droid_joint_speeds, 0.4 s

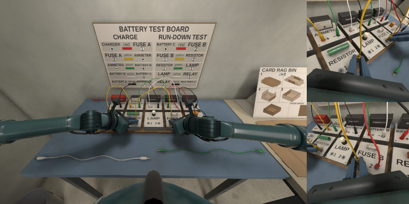R joints 71 52 -91 130 -154 56 66, 464 -96 74, 68 38 -63, 48 -88 0, 10. L joints 78 58 -98 124 -140 33 44, 468 96 74, 56 -57 -61, -71 -70 0, 10. Torso joints 350. Base. Head 0 38. Camera 115 0 471, 79 0 -62, 0 -100 0

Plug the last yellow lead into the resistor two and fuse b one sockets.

[-0.08, -0.02, -0.05, -0.07, -0.12, -0.07, 0.04, 1.00, -0.12, -0.03, 0.00, -0.08, -0.13, -0.06, 0.04, 1.00, -0.004, 0.000, 0.000, 0.000, 0.00, 0.00]
